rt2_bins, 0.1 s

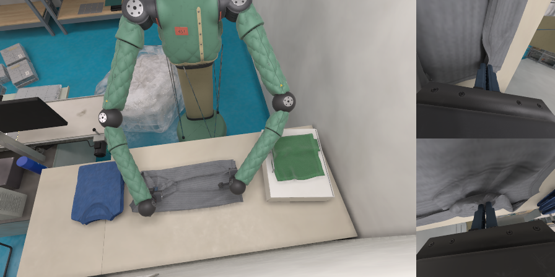R 795 -308 51, -64 0 -77, 0 -100 0, 5. L 733 159 34, -65 0 -76, -76 0 65, 3. Base. Camera 1146 8 1313, -46 2 -89, 10 99 -3

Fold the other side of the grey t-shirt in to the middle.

0 130 128 125 128 130 128 248 129 128 126 128 131 128 248 128 128 128
